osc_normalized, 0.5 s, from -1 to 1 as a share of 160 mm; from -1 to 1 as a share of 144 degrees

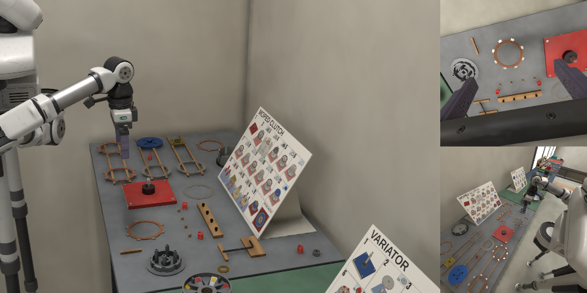R 451 -220 269, 0 0 -100, 0 100 0, 110. Base. Camera 285 -1673 903, 28 87 -40, 96 -29 3

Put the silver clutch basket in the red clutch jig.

[0.000, 0.000, 0.000, 0.000, 0.000, 0.000, -1.00, 0.038, 0.044, 0.002]
